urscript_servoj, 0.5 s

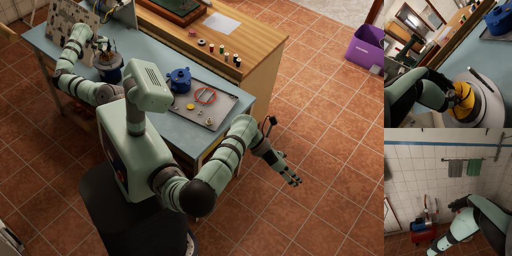R joints 24 147 7 130 -118 105 -50, 368 -392 480, 68 -20 -71, -26 -96 2, 81, tips 13 -10 103, 18 89 104, 3 90 105. L joints -42 63 61 77 113 -80 -7, 170 749 189, -1 0 -100, -95 -32 1, 13, tips 16 -27 104, 19 -53 105, 5 -54 105. Torso joints 270. Base. Camera -208 -745 1438, 32 53 -79, 86 -51 1
servoj([0.4125, 2.5583, 0.1178, 2.2620, -2.0681, 1.8293, -0.8770]) # right
rq_move(0) # right
set_thumb([0.013, -0.010, 0.103]) # right
set_index([0.018, 0.089, 0.104]) # right
set_middle([0.003, 0.090, 0.105]) # right
servoj([-0.7273, 1.0916, 1.0572, 1.3501, 1.9771, -1.4001, -0.1201]) # left
rq_move(213) # left
set_thumb([0.016, -0.027, 0.104]) # left
set_index([0.019, -0.053, 0.105]) # left
set_middle([0.005, -0.054, 0.105]) # left
set_torso([0.270])
set_base([0.000, 0.000, 0.0000])

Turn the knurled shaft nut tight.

servoj([0.4158, 2.5573, 0.1144, 2.2625, -2.0691, 1.8293, -0.8784]) # right
servoj([-0.4010, 1.3291, 0.8791, 0.7358, 2.5086, -2.0708, -0.8131]) # left
rq_move(255) # left
set_thumb([0.014, -0.050, 0.094]) # left
set_index([0.018, -0.041, 0.100]) # left
set_middle([0.004, -0.040, 0.099]) # left
set_base([0.000, 0.000, -0.0001])
